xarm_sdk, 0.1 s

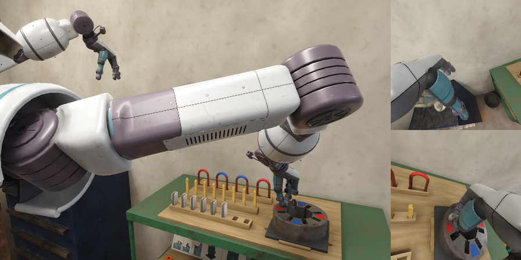R 665 -633 107, 1 1 -100, 77 -64 0, 2, tips 22 41 153, 25 72 155, 9 56 79. L 772 180 592, 0 0 -100, -100 0 0, 119, tips 21 14 152, 30 -130 154, 6 -130 154. Base. Camera -310 -597 582, 93 30 -20, 30 -95 -3
right.set_servo_cartesian([665.4, -633.5, 106.7, 180.0, -0.7, 50.2])
right.set_gripper_position(17)
right.move_thumb(21.7, 41.3, 153.0)
right.move_index(24.8, 71.9, 154.7)
right.move_middle(8.7, 56.1, 78.5)
left.set_servo_cartesian([771.7, 179.7, 591.7, -179.9, 0.0, -90.0])
left.set_gripper_position(850)
left.move_thumb(21.5, 13.6, 151.9)
left.move_index(29.9, -129.6, 153.6)
left.move_middle(5.8, -130.1, 154.5)
base.move(0.0, 0.0, 0.0)

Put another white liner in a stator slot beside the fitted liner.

right.set_servo_cartesian([665.3, -633.5, 105.7, 180.0, -0.7, 50.2])
right.set_gripper_position(20)
right.move_thumb(21.7, 40.3, 153.0)
right.move_index(24.9, 72.8, 154.7)
right.move_middle(8.7, 56.2, 78.6)
left.set_servo_cartesian([771.4, 179.7, 592.1, -179.9, 0.0, -90.0])
